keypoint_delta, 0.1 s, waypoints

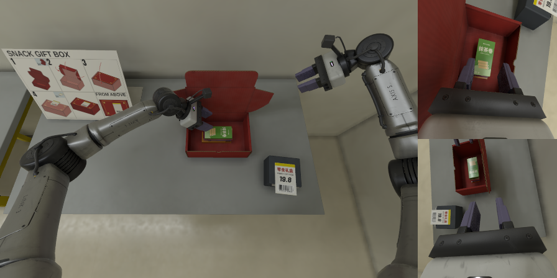R 300 471 380, -74 67 0, 0 0 100, 34. L -8 595 303, 71 71 -3, 3 -7 -100, 48. Head 0 69. Camera 751, 0 93 36, 100 0 0

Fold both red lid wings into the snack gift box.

R500500500 L479479502501498510502498484 E499500
